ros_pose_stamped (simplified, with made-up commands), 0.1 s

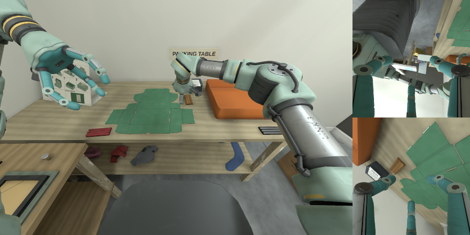R 687 -38 162, 53 -5 -85, -26 94 -22, 74, tips 0 -45 147, 39 22 147, -39 23 147. L 383 219 355, -24 -64 -73, 82 26 -50, 88, tips 0 52 147, 45 -26 147, -45 -26 147. Base. Head 0 42. Camera 110 2 514, 74 0 -67, 0 -100 0
right_pose: {position: {x: 0.6872, y: -0.0379, z: 0.1623}, orientation: {x: -0.157, y: 0.948, z: -0.072, w: 0.267}}
right_gripper: {position: 0.0738}
right_thumb: {thumb_x: 0.0000, thumb_y: -0.0450, thumb_z: 0.1468}
right_index: {index_x: 0.0387, index_y: 0.0224, index_z: 0.1467}
right_middle: {middle_x: -0.0388, middle_y: 0.0227, middle_z: 0.1467}
left_pose: {position: {x: 0.3827, y: 0.2185, z: 0.3555}, orientation: {x: 0.488, y: 0.792, z: -0.360, w: 0.069}}
left_gripper: {position: 0.0883}
left_thumb: {thumb_x: 0.0000, thumb_y: 0.0522, thumb_z: 0.1471}
left_index: {index_x: 0.0453, index_y: -0.0258, index_z: 0.1470}
left_middle: {middle_x: -0.0454, middle_y: -0.0257, middle_z: 0.1470}
base: {forward: 0.0000, left: 0.0000, turn_left: 0.000}
head: {pan: -0.001, tilt: 0.735}

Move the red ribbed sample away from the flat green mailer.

right_pose: {position: {x: 0.7165, y: -0.0417, z: 0.1604}, orientation: {x: -0.177, y: 0.933, z: -0.081, w: 0.304}}
right_gripper: {position: 0.0734}
right_thumb: {thumb_x: 0.0000, thumb_y: -0.0446, thumb_z: 0.1467}
right_index: {index_x: 0.0386, index_y: 0.0222, index_z: 0.1468}
right_middle: {middle_x: -0.0386, middle_y: 0.0228, middle_z: 0.1469}
left_pose: {position: {x: 0.4313, y: 0.2510, z: 0.2980}, orientation: {x: 0.483, y: 0.823, z: -0.289, w: 0.074}}
left_gripper: {position: 0.0886}
left_thumb: {thumb_x: 0.0000, thumb_y: 0.0521, thumb_z: 0.1471}
left_index: {index_x: 0.0457, index_y: -0.0259, index_z: 0.1470}
left_middle: {middle_x: -0.0457, middle_y: -0.0259, middle_z: 0.1470}
base: {forward: 0.0000, left: 0.0001, turn_left: 0.000}
head: {pan: 0.002, tilt: 0.735}
